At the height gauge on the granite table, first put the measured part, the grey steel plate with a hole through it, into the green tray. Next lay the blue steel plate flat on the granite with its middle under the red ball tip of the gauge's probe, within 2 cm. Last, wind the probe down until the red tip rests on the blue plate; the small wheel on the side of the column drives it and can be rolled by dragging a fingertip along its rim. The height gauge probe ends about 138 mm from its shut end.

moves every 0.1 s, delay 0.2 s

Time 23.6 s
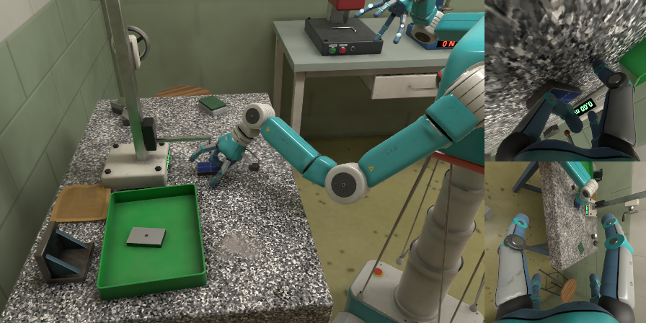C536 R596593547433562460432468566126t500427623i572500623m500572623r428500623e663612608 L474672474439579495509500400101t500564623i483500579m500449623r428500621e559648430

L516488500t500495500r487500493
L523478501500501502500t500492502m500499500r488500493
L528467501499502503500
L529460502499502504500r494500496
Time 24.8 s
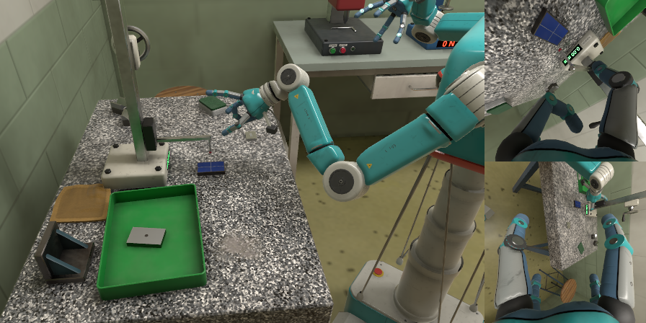C536 R596593547433562460432468566126t500427623i572500623m500572623r428500623e663612608 L480636490415552510491504400096t500558623i483500579m500449623r405500608e557646431

L469484529503508516500
L469484528504507516500
L469484528504507516500
L469484528504508515500
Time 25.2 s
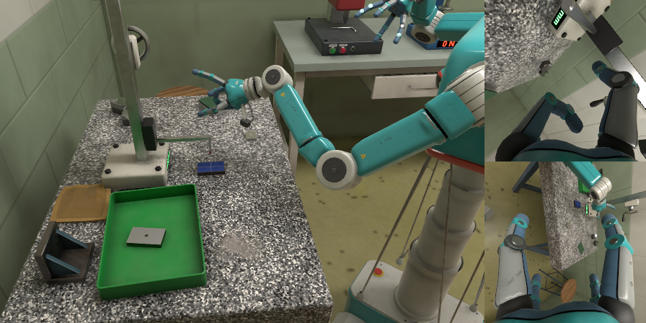C536 R596593547433562460432468566126t500427623i572500623m500572623r428500623e663612608 L465629503407529521479504402096t500558623i483500579m500449623r405500609e553641435

L468484528504508515500
L469485526504507515500
L472486524503506514500
L480489518502505510500
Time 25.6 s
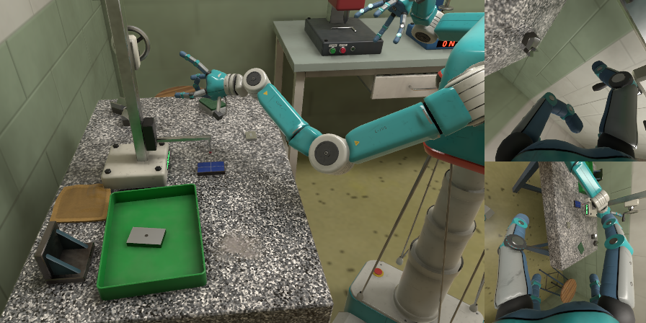C536 R596593547433562460432468566126t500427623i572500623m500572623r428500623e663612608 L452623514406509532468502405096t500558623i483500579m500449623r405500609e550634444

L488493512502503506500
L495496505501501503500
hold
hold
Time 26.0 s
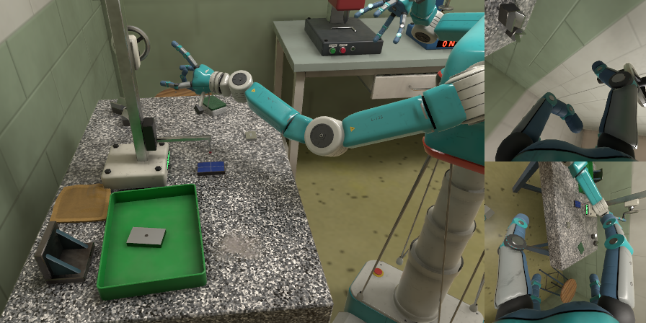C536 R596593548433562460432468566126t500427623i572500623m500572623r428500623e663612608 L446620520407499537463500407096t500558623i483500579m500449623r405500609e549629451

hold
L500498499
hold
L499494498
L497489496
L494480493
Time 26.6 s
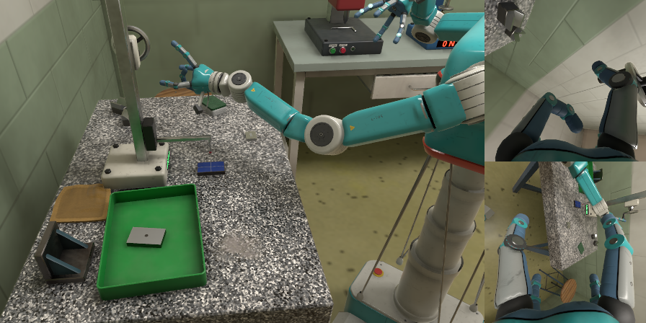C536 R596593548433562460432468566126t500427623i572500623m500572623r428500623e663612608 L446620520407499537463500407096t500558623i483500579m500449623r405500609e548629451

L490472491
L487468491
L485469493
L487474495500501500500
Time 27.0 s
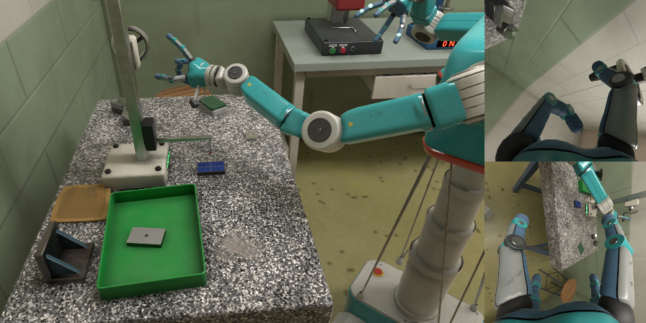C536 R596593547433562460432468566126t500427623i572500623m500572623r428500623e663612608 L441609516407499537463500407096t500558623i483500579m500449623r405500609e544622449

L490481497
L498485499
L509481500500500500500t500501500
L514474500499500500500t500505501
